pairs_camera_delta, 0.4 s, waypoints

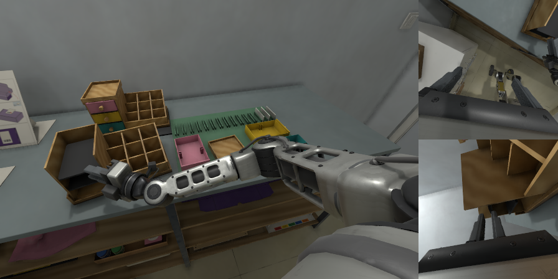R -320 91 470, -95 -20 23, 0 75 66, 16. L -474 98 167, 0 75 66, 87 -33 37, 110. Base. Head -30 41. Camera 1342, 0 -75 -66

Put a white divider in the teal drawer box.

R: position x=+29 y=-8 z=-25 rotation rx=+0.2 ry=-0.4 rz=-0.2 | L: position x=+0 y=+0 z=+0 | base forward=+0 left=+0 turn_left=+0.0
